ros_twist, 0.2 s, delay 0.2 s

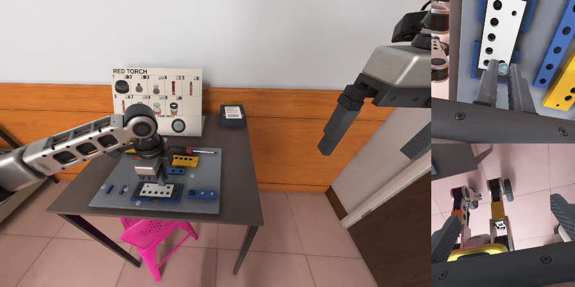R 301 -205 313, 0 0 -100, 0 -100 0, 110. L 396 183 72, 0 0 -100, 100 0 0, 13. Base. Camera 124 5 462, 75 5 -66, 6 -100 0

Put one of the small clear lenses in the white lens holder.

right_twist: {linear: {x: 0.000, y: 0.000, z: 0.000}, angular: {x: 0.00, y: 0.00, z: 0.00}}
right_gripper: {position: 0.110}
left_twist: {linear: {x: -0.027, y: 0.087, z: -0.044}, angular: {x: 0.00, y: 0.00, z: 0.02}}
left_gripper: {position: 0.008}
cmd_vel: {linear: {x: 0.000, y: 0.000}, angular: {z: 0.00}}
